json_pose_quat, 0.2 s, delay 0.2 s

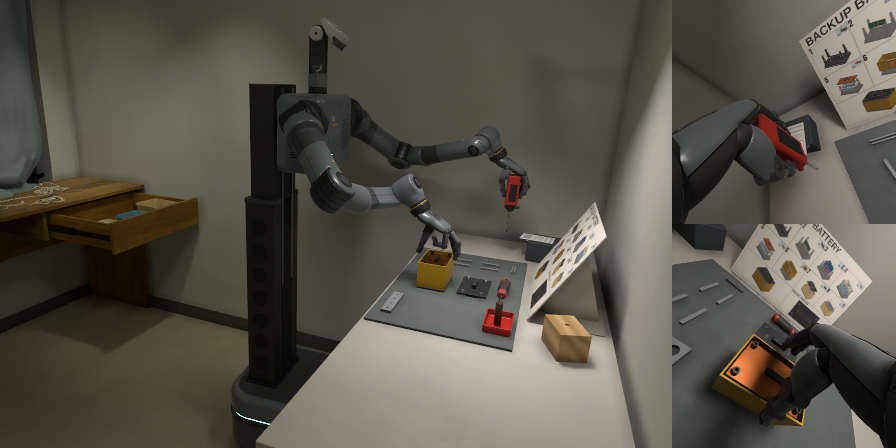R 489 -75 111, 0 0 -100, 100 -6 0, 96, tips 17 -10 123, 29 103 124, 6 104 125, -13 40 66. L 693 284 244, 1 2 -100, -99 -16 -2, 36, tips 13 -21 123, 26 -72 125, 6 -75 125, -14 -67 121. Base. Camera 654 -1564 613, -31 91 -28, 94 33 3
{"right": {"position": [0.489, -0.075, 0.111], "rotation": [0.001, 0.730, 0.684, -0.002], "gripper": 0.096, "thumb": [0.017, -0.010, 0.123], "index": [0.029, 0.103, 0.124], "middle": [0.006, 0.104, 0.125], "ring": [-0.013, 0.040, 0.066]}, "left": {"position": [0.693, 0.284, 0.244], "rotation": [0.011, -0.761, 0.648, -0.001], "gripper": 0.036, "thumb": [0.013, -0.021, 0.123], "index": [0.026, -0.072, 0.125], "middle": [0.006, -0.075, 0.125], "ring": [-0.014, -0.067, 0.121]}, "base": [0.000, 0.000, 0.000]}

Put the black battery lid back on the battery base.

{"right": {"position": [0.489, -0.075, 0.119], "rotation": [0.002, 0.730, 0.684, -0.003], "thumb": [0.017, -0.011, 0.123], "index": [0.029, 0.103, 0.125]}, "left": {"position": [0.693, 0.284, 0.245], "gripper": 0.021, "thumb": [0.018, -0.053, 0.112], "index": [0.024, -0.052, 0.120], "middle": [0.006, -0.062, 0.122], "ring": [-0.015, -0.067, 0.121]}}
